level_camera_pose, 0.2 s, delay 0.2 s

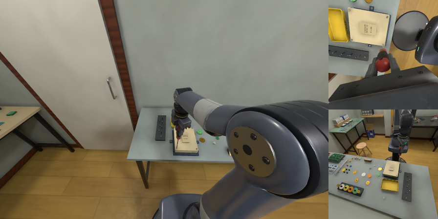R 81 473 384, 0 100 0, 41 0 -91, 31. Base. Camera 1504, 0 64 77, 100 0 0
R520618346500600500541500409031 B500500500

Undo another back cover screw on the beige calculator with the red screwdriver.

R520620346500600501489501401022
